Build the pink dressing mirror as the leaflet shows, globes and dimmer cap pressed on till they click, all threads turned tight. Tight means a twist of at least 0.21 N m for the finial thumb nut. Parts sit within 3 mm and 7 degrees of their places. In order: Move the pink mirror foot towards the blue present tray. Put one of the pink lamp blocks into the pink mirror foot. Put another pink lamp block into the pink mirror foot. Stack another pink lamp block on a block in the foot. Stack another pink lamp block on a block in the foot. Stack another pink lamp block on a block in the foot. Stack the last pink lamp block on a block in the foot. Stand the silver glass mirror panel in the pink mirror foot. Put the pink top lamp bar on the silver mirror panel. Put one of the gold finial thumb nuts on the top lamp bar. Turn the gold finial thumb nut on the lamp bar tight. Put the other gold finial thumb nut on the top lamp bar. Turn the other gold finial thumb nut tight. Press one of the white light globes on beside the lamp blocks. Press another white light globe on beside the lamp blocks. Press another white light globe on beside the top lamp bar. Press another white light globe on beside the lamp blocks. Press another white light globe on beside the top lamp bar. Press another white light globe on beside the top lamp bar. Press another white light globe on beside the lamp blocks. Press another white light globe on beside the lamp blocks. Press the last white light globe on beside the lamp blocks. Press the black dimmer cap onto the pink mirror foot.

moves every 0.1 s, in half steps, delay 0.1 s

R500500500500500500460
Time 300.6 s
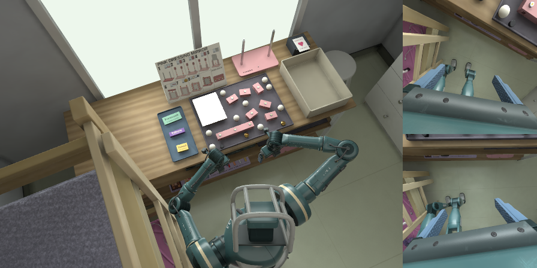C566 R567890389500600501586500551110e636820364 L497898372500600500586500552110e451872321

R498502498495504505460
R493502495483512510460
R491504493476518516460
R489504493471520520461
R487502496469522523500
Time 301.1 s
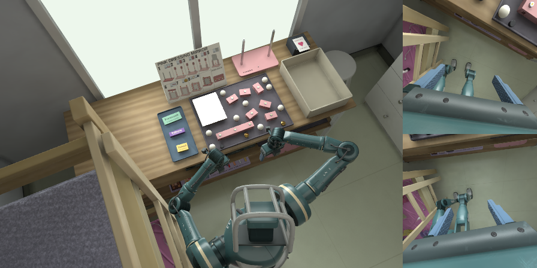C566 R565891388490599488590514542075e638824364 L497898372500600500586500552110e451872321

R490502497469524523500
R492500501471524522500
R495498507471522522500
R498496512471522522500
R501498518471524522500
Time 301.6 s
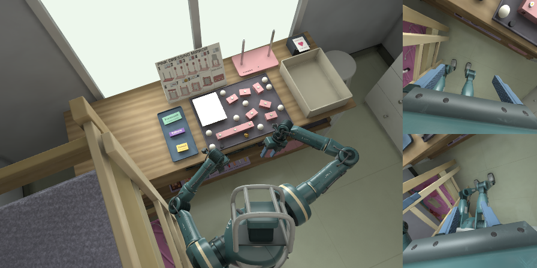C566 R563891388465587465590542514050e642836362 L497898372500600500586500552110e451872321

R507498523471526522500
R514500528473528522500
R522506539475530522500
R533512550475534522500e504548483
R547518560478536517500e504538483
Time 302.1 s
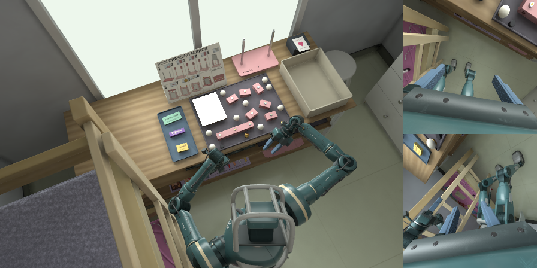C566 R567891397437566458577560478050e644851358 L497898372500600500586500552110e451872321

R562528566484538512500e502530488
R574534568488536504500e501518492
R582536565493530495500
R587536560498526486500
R593534557503524479500
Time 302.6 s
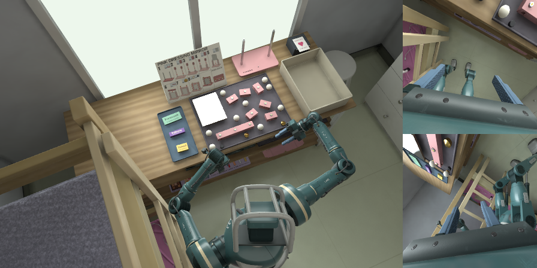C566 R586899414422557474561559448050e644858355 L497898372500600500586500552110e451872321

R598526553506520473500
R602518550507516467500
R604508546509512464500e495472519
R603498544511508462500e494470513
R600488538511506462500e494470515
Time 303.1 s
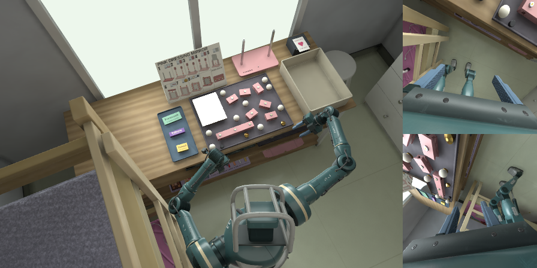C566 R614904428437577490566545440050e644852358 L497898372500600500586500552110e451872321

R598478535511506462500e494478515
R595468531511504462500
R593458529510502460500
R591450527510502460500
R588444524509502462500
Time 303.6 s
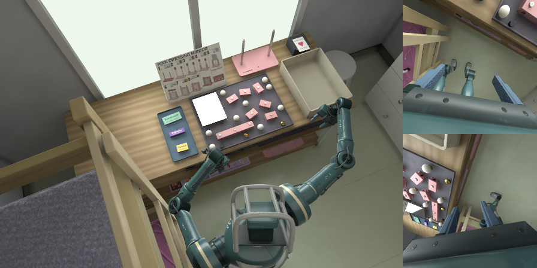C566 R640896436468595500576526441050e642848362 L497898372500600500586500552110e451872321

R586436522509502462500
R582426521508502460500
R575426516509502462500
R564434513508502469500
R544454510505500479500
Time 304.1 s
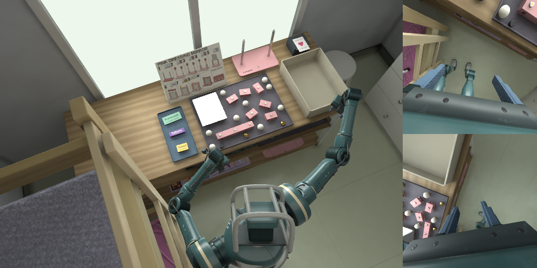C566 R662879441500600508580505440050e637846368 L497898372500600500586500552110e451872321

R517480506503500490500
R505496503
hold
hold
hold
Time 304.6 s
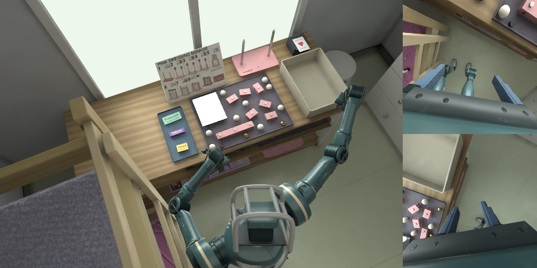C566 R666875442507599510580500440050e635844371 L497898372500600500586500552110e451872321

B500498502
B501494507
R500500500 B503488514
B505481522
B507476528
B508472532
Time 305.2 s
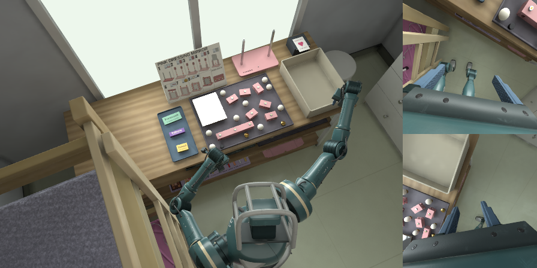C566 R662874450507599510582500443050e635844378 L497898374500600500583500555110e453872321

B508469536
B508466539
B509466540
B509466540
B509468538
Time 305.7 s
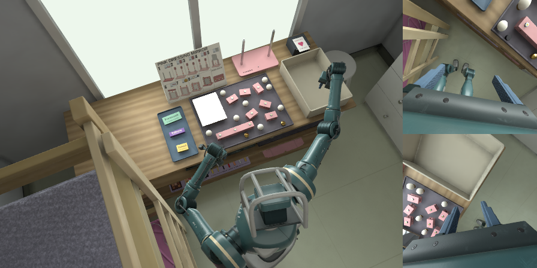C566 R649874479505599511589500455050e631844404 L495898381500600500575500566110e459872323

B508470535
B507474531
B506478525
B504483519
B502489512
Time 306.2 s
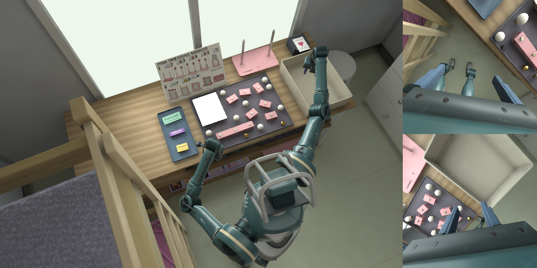C566 R633875504504599511594500467050e625844427 L493898387500600500566500575110e465872324

B501496506
B500497504
B499493509
B499486516
B499479523
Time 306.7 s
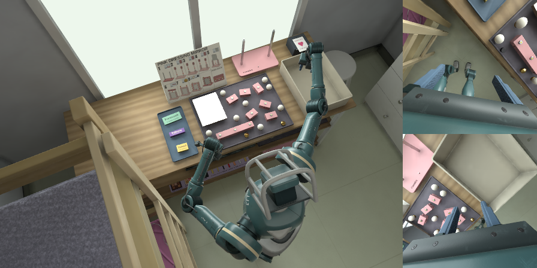C566 R629874509504599512595500470050e623844432 L493898388500600500563500577110e466872325

B498474529
B498470533
B498467537
B498466539
B498465540
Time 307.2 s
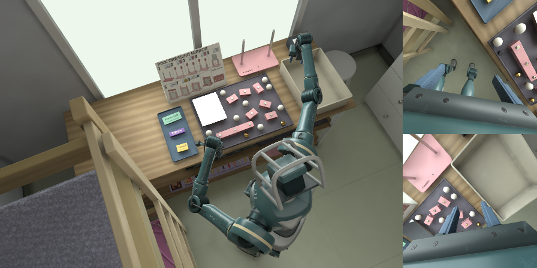C566 R616874526502599512598500481050e619844449 L494898390500600500554500584110e475872324

B498466539
B497467537
B498470534
B498474530
B498479525
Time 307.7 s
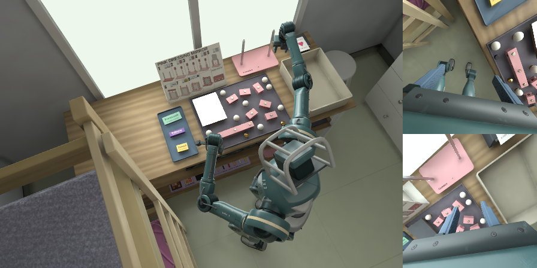C566 R596874546501599512600500495050e610844470 L495898393500600500542500591110e486872325

B499484518
B500490511
B500496505
B498496505
B496491511
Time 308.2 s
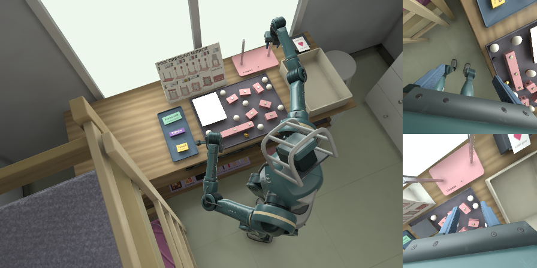C566 R587875553500599512600500501050e605844478 L495898395500600500536500593110e490872326

B493484519
B490478526
B488473533
B487469538
B487466541
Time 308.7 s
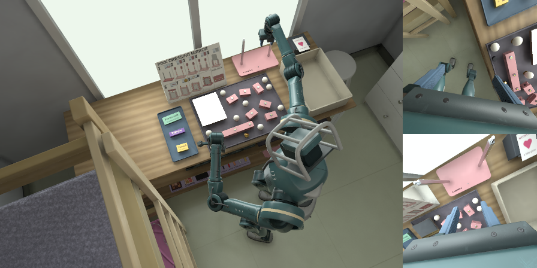C566 R577874559499599512600500509050e602844486 L499898395500600500528500596110e499872326

B486465542
B486465542
B487467540
B488470537
B489474533
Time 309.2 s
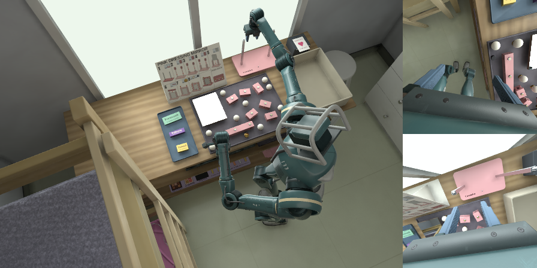C566 R556874571497599512597500525050e592844502 L505898396500600500513500599110e516872328

B491478527
B493484519
B496491511
hold
hold
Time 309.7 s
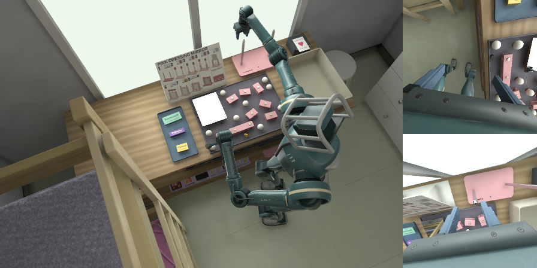C566 R544875576496599511594500533050e586844511 L508898397500600500504500600110e525872330

hold
hold
R511524507500504500500
R522548511500508500500
R522558511500506500500
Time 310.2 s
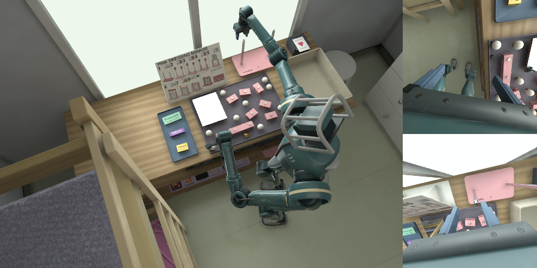C566 R544876576496599511595500532050e587845511 L508898396500600500504500600110e525872330

R513560506500504500500
R504560501
R502560500
R500558500
R500552500
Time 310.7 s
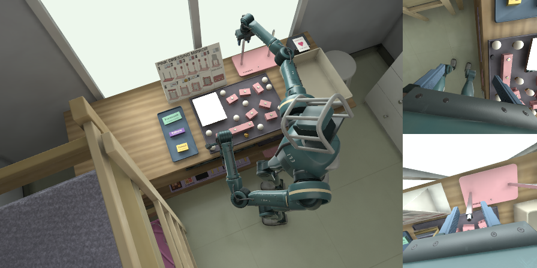C566 R547893577497599512596500529050e594846512 L508898396500600500504500600110e525872330

R500532500
hold
hold
R500500500500500500460
R500500500500500500460
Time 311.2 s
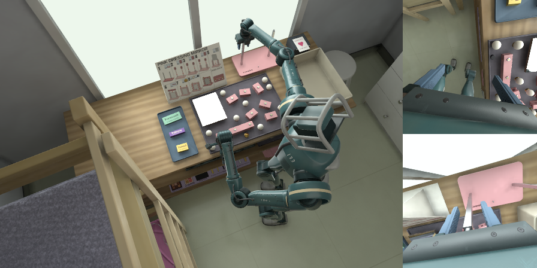C566 R547900577497599512596500529050e595847512 L508898396500600500504500600110e525872330

R500500500500500500460
R500500500500500500464
hold
hold
hold
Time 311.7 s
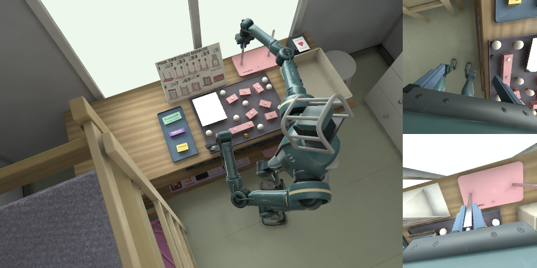C566 R547900577496599512596500529012e595847512 L508898396500600500504500600110e525872330

hold
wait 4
Re498512498
Re496520499
R502500502e495520497
Re495516497
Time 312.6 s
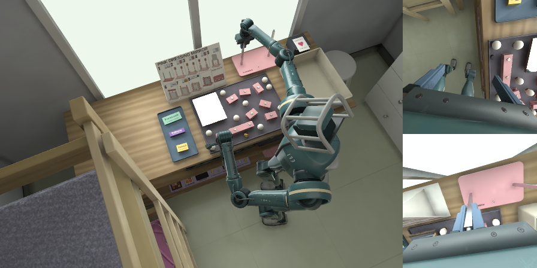C566 R547900577496599512596500529012e595849511 L508898396500600500504500600110e525872330

R502498502500500500500e495518497
R511492505499500504500e508508499
R523480507497500510500e523498505
R532468510496500515500
R534466511496500515500
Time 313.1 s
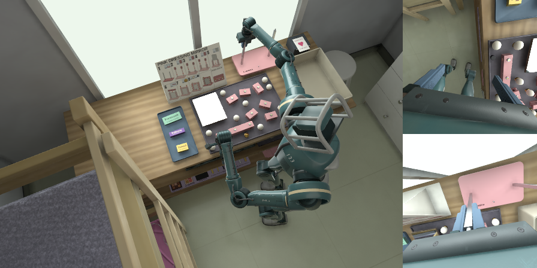C566 R549898578492599510595505530012e596852511 L508898396500600500504500600110e525872330

R534468513496502515500
R534468513496502515500
R532464510496500513500
R523452507498500512500
R512438502
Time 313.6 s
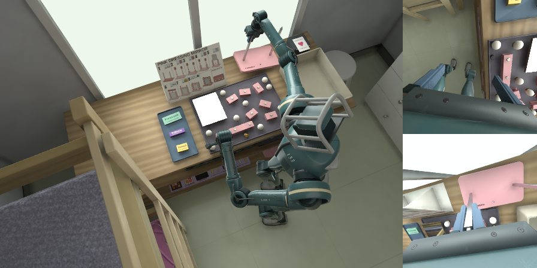C566 R558891581479598506594518529012e601853511 L508898397500600500504500600110e525872330

R502422498500500502500
R499408496
R504394497
R506402499
R504410497507500491500
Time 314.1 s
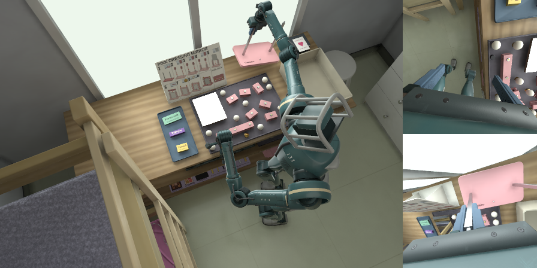C566 R559873581474597503593524528012e600844512 L508898397500600500504500600110e525872330

R502418498
R502416498
R503416495505498491500
R503418493507500489500
R501434492508502489500
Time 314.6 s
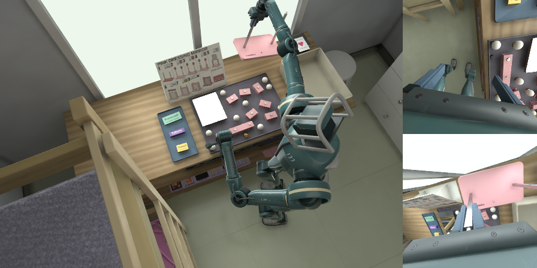C566 R559857581475597504593523528012e595826510 L508898397500600500504500600110e525872330

R501458494
hold
hold
hold
R505480491
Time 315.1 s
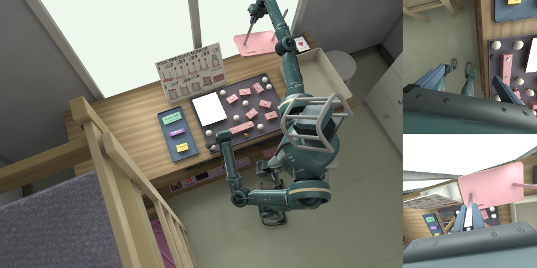C566 R559852582476597506594522528012e591821509 L508898397500600500504500600110e525872330

R504476487503496490500
R498460470501488490500
R493446449501480490500
R488452433501478494500
R488468431501480494500
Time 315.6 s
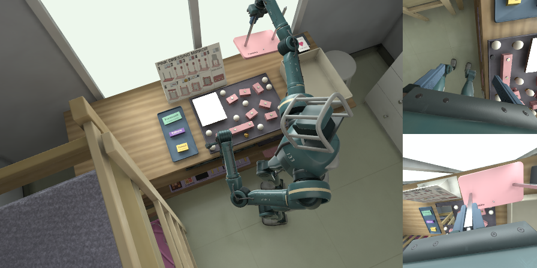C566 R557847575479598502591519537012e595821509 L508898397500600500504500600110e525872330

R488482443501482496500e529532506
R490486459501488496500e521536505 Le498498500
R493486467503492495500
R495490468503492493500e516504498
R497490468503492493500e530504498 Le498502500
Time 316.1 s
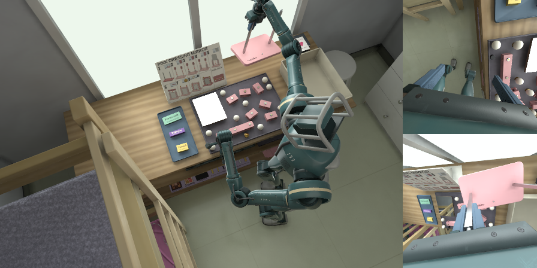C566 R553847563478597498585521548012e601832511 L508898397500600500504500600110e525872330

R497490468503492493500e522502497
R494494458503490493500e546492495 Le498500500
R490504443505486493500e559484492 Le498500500
R486510431503484493500e559486490 Le498500500
R483512426503484490500e539494492 Le498500500
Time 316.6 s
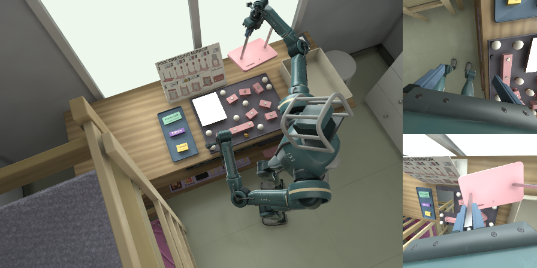C566 R548850553476597496580522556012e610831511 L508898397500600500504500600110e525872330

R477510424503484490500e523500495 Le498500500
R473508425505484491500e513502494
R469504426505484493500e506506497
R467502426505484493500e496508501
R465498428505484493500e488510502
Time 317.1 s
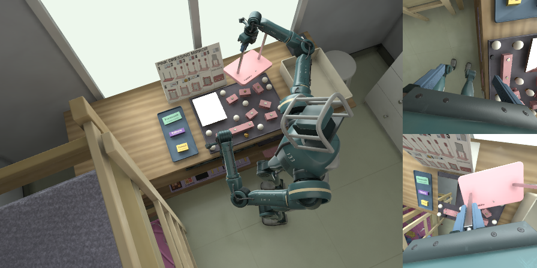C566 R540857533478597492571522567012e617830509 L508898397500600500504500600110e525872330

R465498428505484493500e484512502
R464496430505486495500e479518505
R462492431505486495500e471526508
R462488431505486495500e463532509
R462484431507488495500e454536507
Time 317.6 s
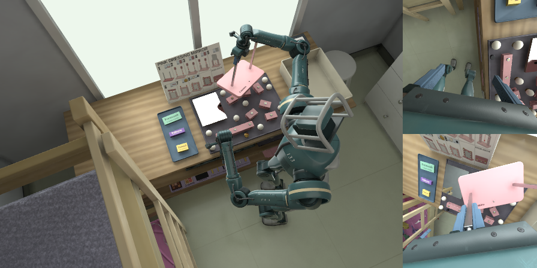C566 R529859515479597489562522575012e611832511 L508898397500600500504500600110e525872330

R462484433507488495500e448540505
R465482436506488497500e444544504
R470480448504490497500e454538501
R488482471506494497500e476526499 Le498508502
Re490520499
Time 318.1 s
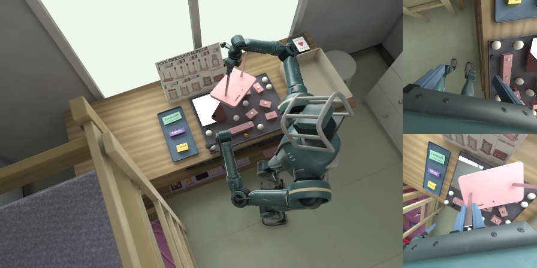C566 R518859498479597487554523581012e598838512 L508898397500600500504500600110e526871330

R509478505
hold
hold
hold
R506486499
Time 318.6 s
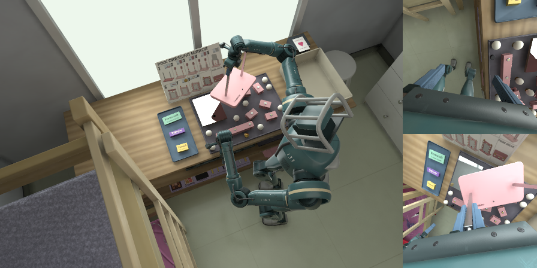C566 R518859498480597488554521582012e596840512 L508898397500600500504500600110e525872330

hold
B505501508
R504486497508500497500 B514504523
B525507541
B534510554
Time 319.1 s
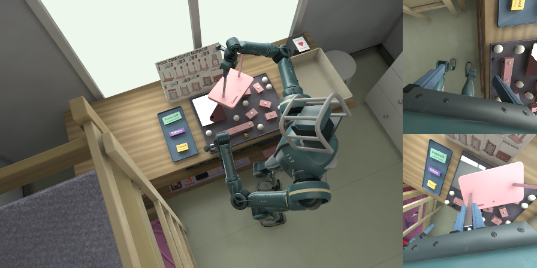C566 R511859494482598489552519584012e589840511 L504898391500600500499500600110e524872327

B538511561
B537511561
B532509554
B525507541
R511486505507500495500 B514504523
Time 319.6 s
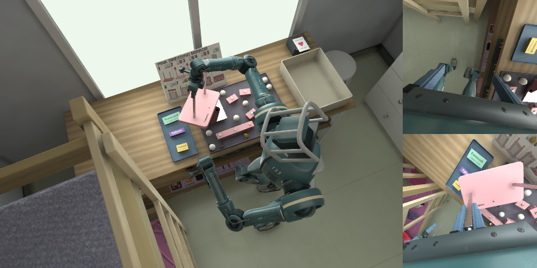C566 R467859463482597483531522593012e543840498 L483898362501600500478500598110e518872304

B506501511
B508499515
B518499531
R495488495508500497500 B529499549
B537499560
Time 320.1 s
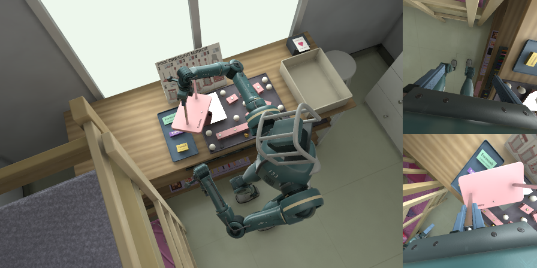C566 R454859451488598484524518595012e524840490 L478898351500600500469500595110e517872296

B539500563
R506484501 B536500559
R511486505509500495500 B530499550
B521499536
B510500518
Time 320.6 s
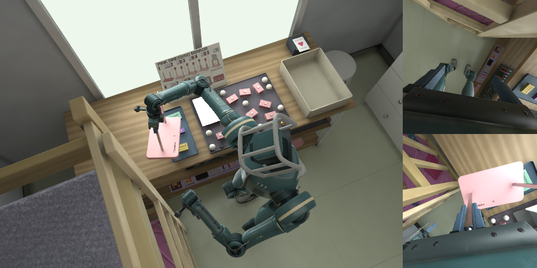C566 R419859413489597478502523597012e481840469 L465898322501600500450500586110e516872277

hold
hold
hold
R502486500508500501500
hold
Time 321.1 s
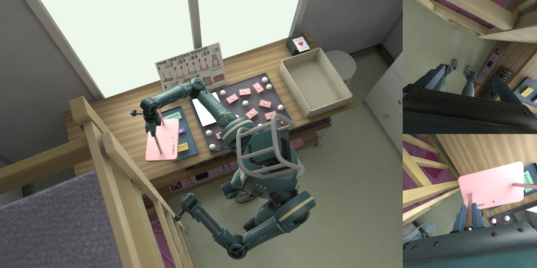C566 R418859412491597479501521598012e475840465 L465898320500600500448500586110e517872274

R504484499
R507488503510500501500
R505488503512500498500
R504486501510500501500
R504484499506500499500
